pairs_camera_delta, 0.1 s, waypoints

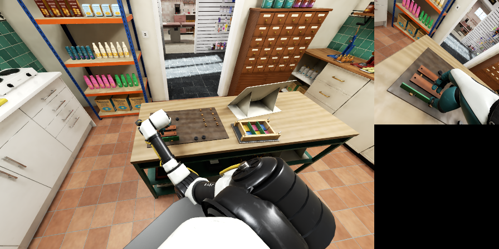R -147 41 759, -1 70 72, -14 -71 69, 16, tips 15 31 125, 23 63 125, 6 62 125, -10 40 66, -22 39 59. Base. Head -40 46. Camera 693, 0 -70 -72

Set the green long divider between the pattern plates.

position x=+3 y=-1 z=+6 rotation rx=-0.4 ry=-0.2 rz=+0.2 grip=+1 thumb thumb_x=+0 thumb_y=+0 thumb_z=-1 index index_x=+1 index_y=+0 index_z=+0 middle middle_x=+1 middle_y=+0 middle_z=+0 ring ring_x=+0 ring_y=+0 ring_z=-1 little little_x=+0 little_y=+0 little_z=+0 | base forward=-1 left=+1 turn_left=+0.2 | head pan=+0.7 tilt=-0.3
